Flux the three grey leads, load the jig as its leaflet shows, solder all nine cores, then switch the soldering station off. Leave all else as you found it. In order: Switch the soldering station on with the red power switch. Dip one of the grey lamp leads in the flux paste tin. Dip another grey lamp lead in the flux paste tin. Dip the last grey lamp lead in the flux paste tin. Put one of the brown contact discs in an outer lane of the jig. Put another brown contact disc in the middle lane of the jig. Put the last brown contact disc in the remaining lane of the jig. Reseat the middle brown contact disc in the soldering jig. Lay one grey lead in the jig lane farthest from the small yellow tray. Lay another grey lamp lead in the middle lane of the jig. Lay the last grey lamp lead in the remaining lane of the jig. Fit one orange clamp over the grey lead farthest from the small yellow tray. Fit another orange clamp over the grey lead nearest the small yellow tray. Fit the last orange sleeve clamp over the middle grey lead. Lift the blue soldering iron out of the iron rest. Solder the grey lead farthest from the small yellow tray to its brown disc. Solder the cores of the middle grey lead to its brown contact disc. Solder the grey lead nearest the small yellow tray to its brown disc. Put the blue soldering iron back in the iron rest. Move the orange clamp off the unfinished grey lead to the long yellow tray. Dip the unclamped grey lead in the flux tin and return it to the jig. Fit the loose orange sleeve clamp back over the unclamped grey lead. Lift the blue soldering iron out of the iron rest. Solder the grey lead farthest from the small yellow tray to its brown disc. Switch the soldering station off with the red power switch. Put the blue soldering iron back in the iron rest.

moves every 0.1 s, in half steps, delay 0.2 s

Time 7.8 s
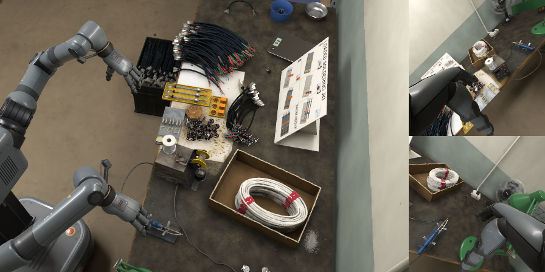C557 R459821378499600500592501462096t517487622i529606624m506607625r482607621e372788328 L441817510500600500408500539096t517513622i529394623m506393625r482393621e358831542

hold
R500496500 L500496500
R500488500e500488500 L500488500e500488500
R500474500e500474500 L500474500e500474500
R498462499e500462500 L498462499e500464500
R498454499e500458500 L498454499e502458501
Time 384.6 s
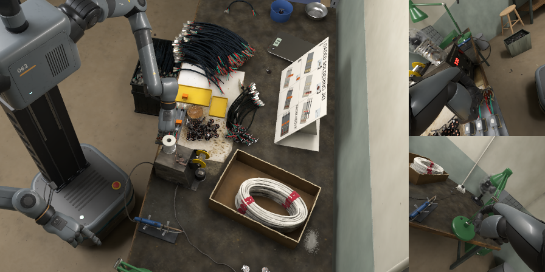C557 R418842369523596487584474453000t535577594i530610621m506540564r487537560e303769390 L479884497500600500500500600000t523455580i524453624m506456575r487460567e446789588

hold
hold
L500482506
L499468516
L497472539
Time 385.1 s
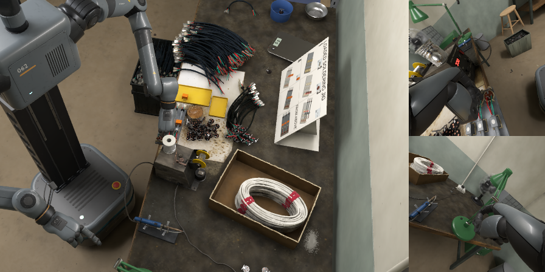C557 R418842369523596487584474453000t535577594i530610621m506540564r487537560e303769390 L479882498500600500500500600000t523456580i524452624m506456575r487460567e446788589

L495486559500502500500
L493494556
L496496541
L498498520
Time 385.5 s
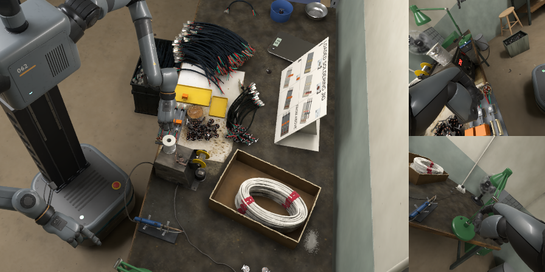C557 R418842369523596487584474453000t535577594i530610621m506540564r487537560e303769390 L478878508500600500501500600000t523456580i524452624m506456575r487460567e447777594

hold
L500500500500500500500
hold
hold
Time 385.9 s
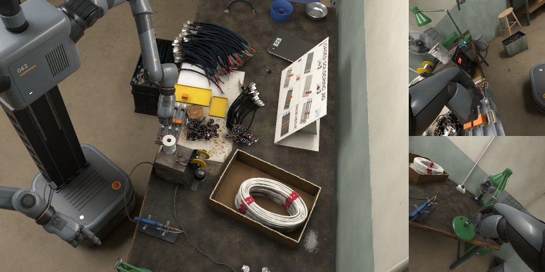C557 R418842369523596487584474453000t535577594i530610621m506540564r487537560e303769390 L477878510500600500501500600000t523456580i524452624m506456575r487460567e447774595

Lt500500508i501492503
Lt498508528i502473505
Lt495532542i504455503
Lt494550533i504455498
Lt496548514i503468495
hold
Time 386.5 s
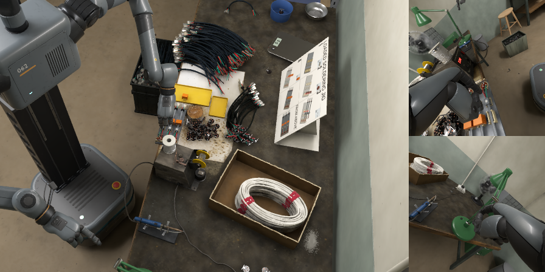C557 R418842369523596487584474453000t535577594i530610621m506540564r487537560e303769390 L477878510500600500501500600018t520473617i527419629m506456575r487460567e447774595

Lt500512497
hold
Lt500494501i500501500
Lt499487502i499507501
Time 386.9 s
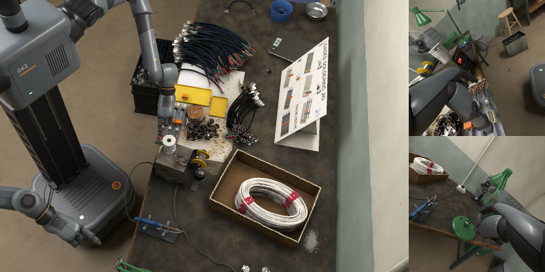C557 R418842369523596487584474453000t535577594i530610621m506540564r487537560e303769390 L477878510500600500501500600067t517511622i529397625m506456575r487460567e447774595

Lt500484498i499510500
Lt500486493i499508499
Lt501488488
Lt500489487i500506492
